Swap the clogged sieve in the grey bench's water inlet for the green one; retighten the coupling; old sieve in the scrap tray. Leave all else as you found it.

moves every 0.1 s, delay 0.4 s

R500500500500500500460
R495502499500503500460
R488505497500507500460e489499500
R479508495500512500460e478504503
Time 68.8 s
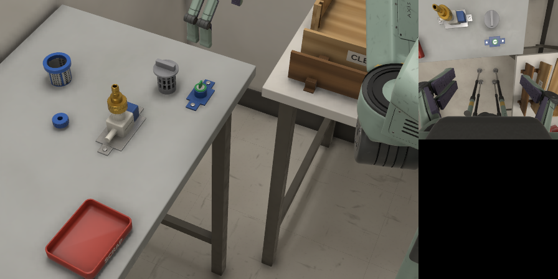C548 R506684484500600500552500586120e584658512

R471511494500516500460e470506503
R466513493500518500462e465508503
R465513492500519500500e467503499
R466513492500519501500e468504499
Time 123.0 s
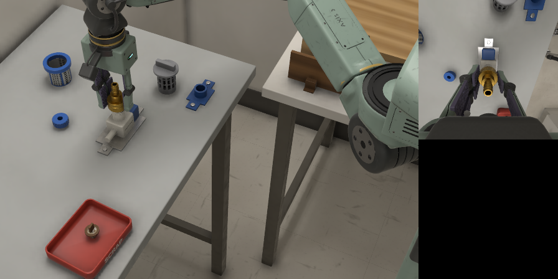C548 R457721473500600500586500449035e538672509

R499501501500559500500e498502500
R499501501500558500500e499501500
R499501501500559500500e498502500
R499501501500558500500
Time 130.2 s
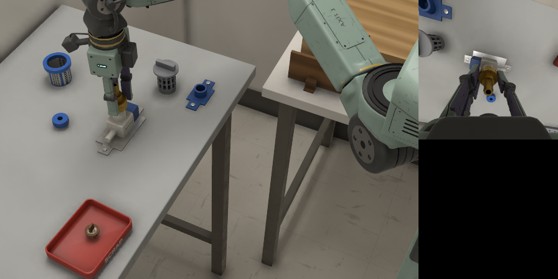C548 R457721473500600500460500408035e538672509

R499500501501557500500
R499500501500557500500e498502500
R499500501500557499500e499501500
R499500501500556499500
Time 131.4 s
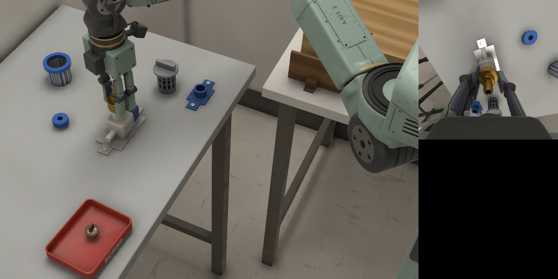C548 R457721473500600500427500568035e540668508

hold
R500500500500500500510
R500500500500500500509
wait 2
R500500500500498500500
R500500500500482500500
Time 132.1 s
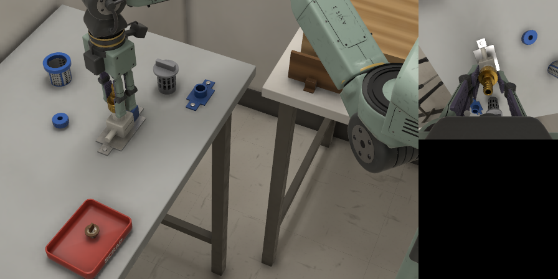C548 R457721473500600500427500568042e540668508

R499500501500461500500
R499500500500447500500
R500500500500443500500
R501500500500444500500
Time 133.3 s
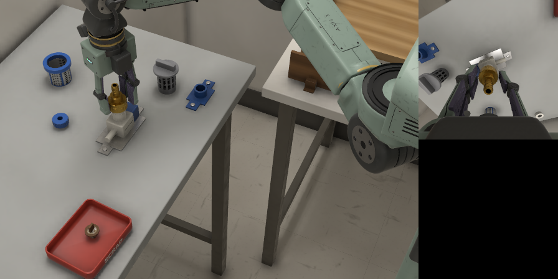C548 R457721473500600500439500421044e536681512

R500501500500443500500e502497500
R500500500500444500500
R500500500500444500500e500503501
R499500500499444500500e502497500
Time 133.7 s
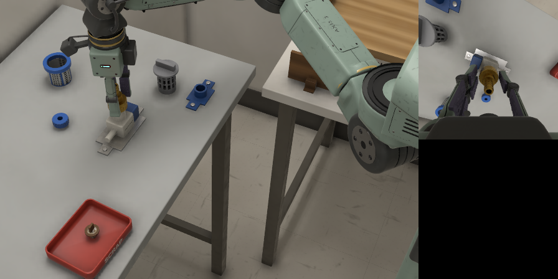C548 R457721473500600500515500401044e535682512

R500500500500443500500
R500499500500445500500
R500500500500443500500e501499500
R500500500500444500500
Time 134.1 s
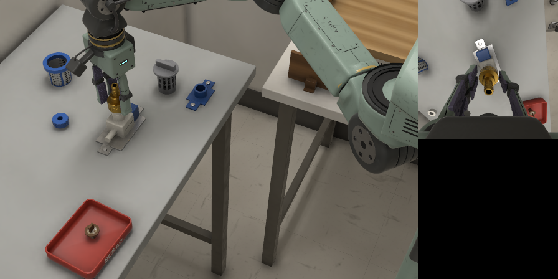C548 R456721473500600500582500442044e536681511

R501500500500445500500e499502500
R500501500500444500500e502497500
R500500500500446500460
R500499500500462500460
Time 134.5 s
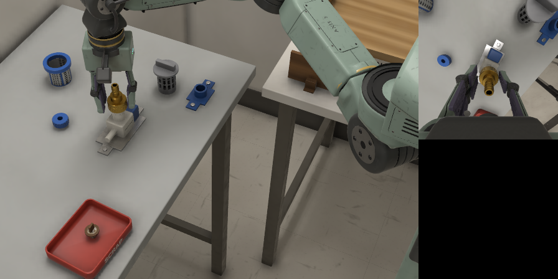C548 R457721473500600500598500519044e535681512

R499500500500485500460
R500501500500498500463
R500501500500501500500
hold
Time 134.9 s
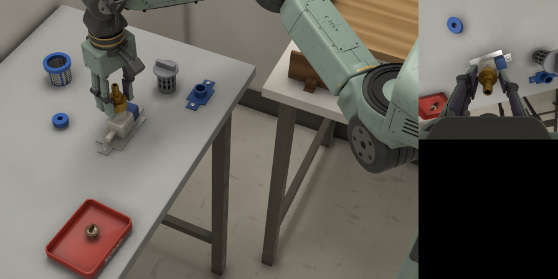C548 R457721473500600500562500578037e535682512

hold
hold
hold
R500501500500523500500
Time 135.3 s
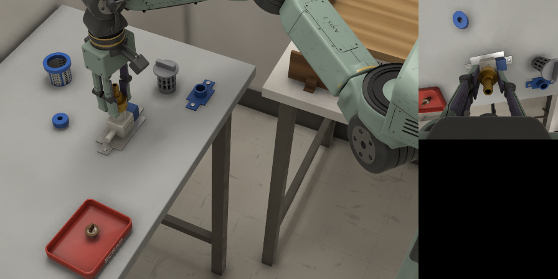C548 R457721473500600500561500579035e535682512

R500501500500545500500
R499501500500555500500
R499501500500556500500e505483496
R499501501500556500500
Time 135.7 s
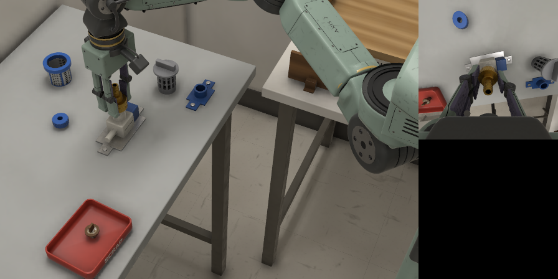C548 R457721473500600500569500572035e535681512

R499501501500557500500
R499501501500556500500
R499501500500556500500e500496498
R499501500500556499500
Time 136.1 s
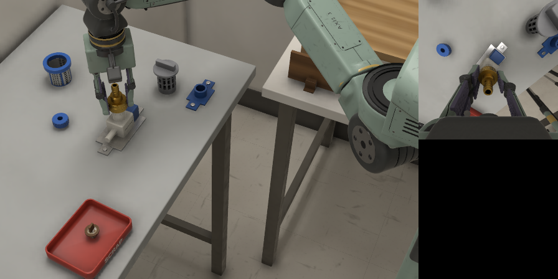C548 R457721473500600500600500502035e538675510

R499501501500555499500e498502500
R499501501500555500500e498503501
R499501501500557500500e499502501
R499501501500556500500e499503501
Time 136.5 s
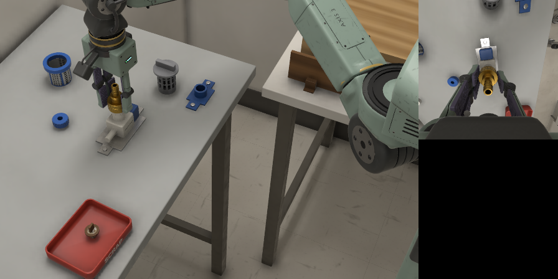C548 R457721473500600500570500429035e539671509

R499501501500556500500
R499501501500555500500e500500500
R499501501500557500500e499501500
R499501501500555500500e499501500
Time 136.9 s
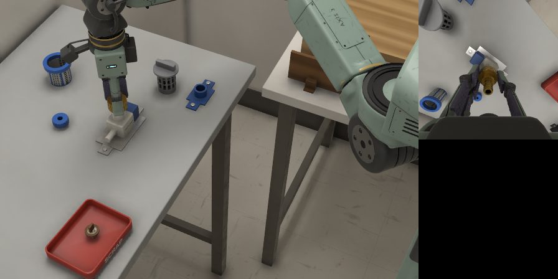C548 R457721473500600500498500400035e538672510

R500501501500556500500e499503501
R500501501500556500500
R500501501500556500500e498503501
R500501501501557499500e498502500
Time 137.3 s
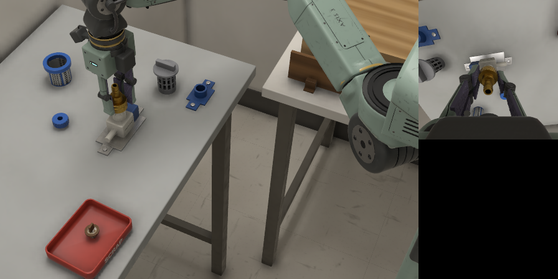C548 R457721473500600500427500431035e539672509

R500501501500556499500
R500500501500556499500e502490496
R500500501501553500500e500498499
R500500501501534500500
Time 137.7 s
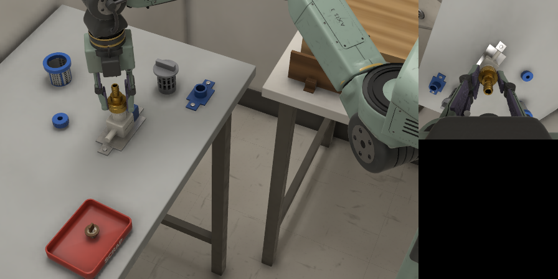C548 R457721473500600500400500504035e538673510

R499500500500513500500
hold
hold
R500500501500500500510
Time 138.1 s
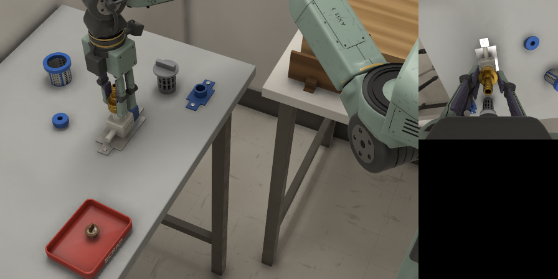C548 R457721473500600500425500566035e539671509

R500500501500500500509
hold
hold
R500500499500496500500
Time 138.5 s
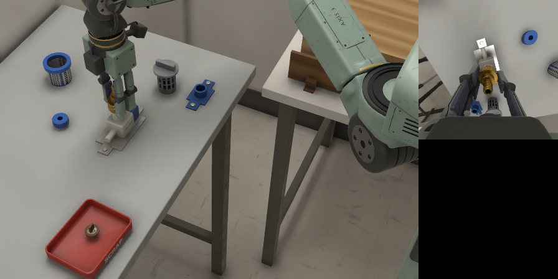C548 R457721473500600500427500568035e539671509

R500500499500477500500
R500500500500456500500
R500501500500445500500
R499500500500444500500e494518504
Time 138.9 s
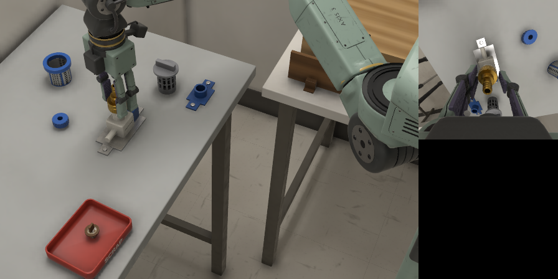C548 R457721473500600500425500567044e539671509

R500500500500444500500
R500500500500442500500
R500500500500442500500
R500500500500443500500e498505501
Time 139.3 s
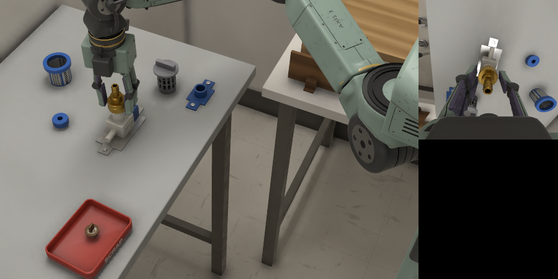C548 R457721473500600500400500504044e537676511

R500500500500444500500e500499500
R500500500500443500500
R500500500500443500500e498504500
R500501500500443500500e501498500
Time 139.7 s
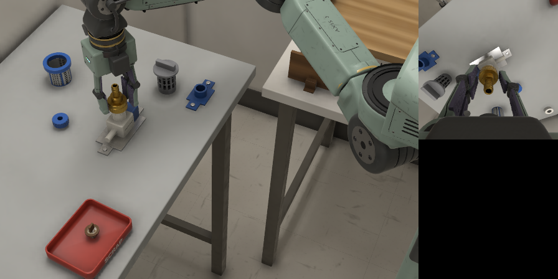C548 R457721473500600500429500429044e536681512

R500500500500444500500
R500499500500443500500e501502501
R500500500499444500500e501497499
R500500500500444500500
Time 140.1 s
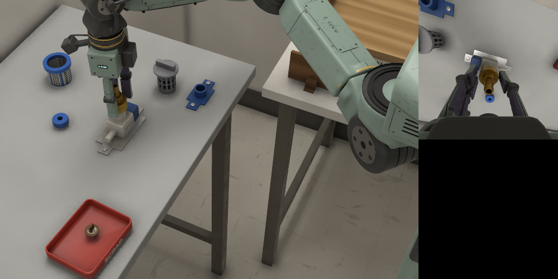C548 R456722473500600500503500400044e535681512

R500500500500443500500e499502500
R500501499500444500500e501497500
R500500500500444500500
R500499500500443500500e499502500
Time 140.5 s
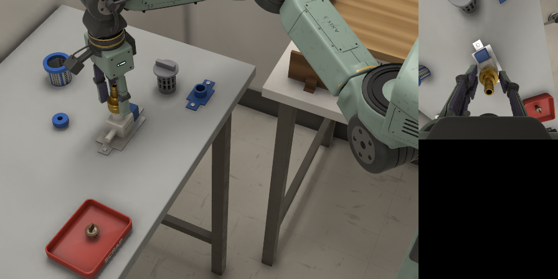C548 R457721473500600500575500434044e536681512

R500500500499443500500e501499500
R500500500500442500500
R500500500500443500500
R500501500500446500460e500497499
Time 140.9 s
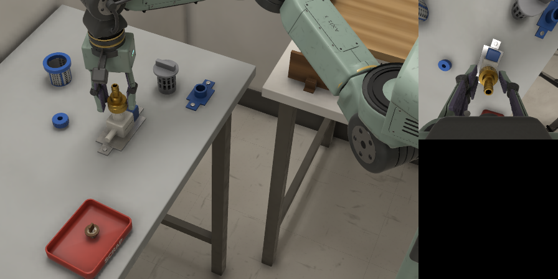C548 R457721473500600500600500508044e535682512

R500501500500467500460
R500499500500487500460e504491499
R500500500500499500461
hold
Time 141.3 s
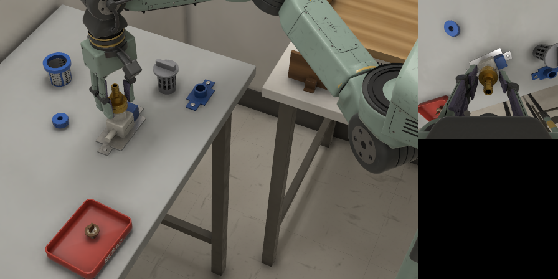C548 R456722473500600500564500577044e535682512

hold
hold
hold
R499500500500523500500
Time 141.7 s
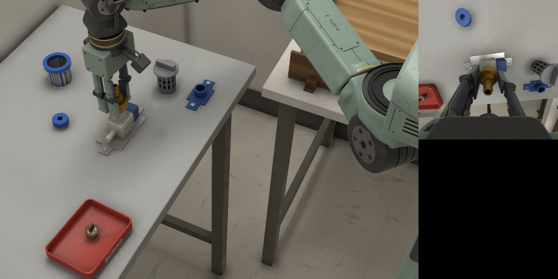C548 R457721473500600500555500583035e536680511

R499500500500546500500
R499500500500557500500
R499500500500557500500
R499500500501558500500
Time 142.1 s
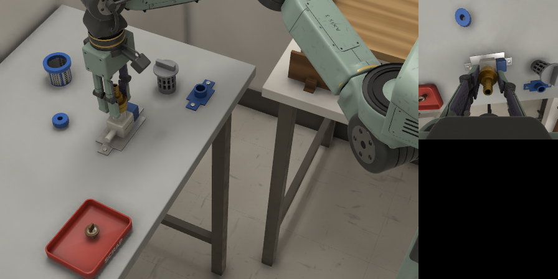C548 R457721473500600500564500577035e536679511

R499500500501559500500e502491497
R499500501501558500500e500497499
R499500501500558500500
R499500501500559500500e500499499
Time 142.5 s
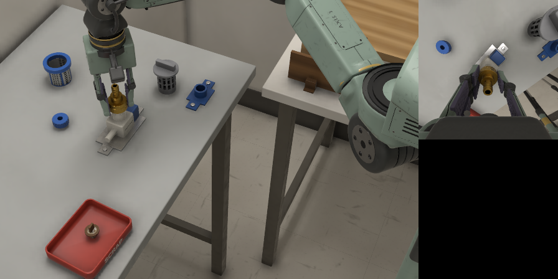C548 R457722473500600500600500507035e538673510

R499500501500558500500
R499500501500558500500e499502500
R499500501500559500500e498503501
R499500501500558500500e499501500
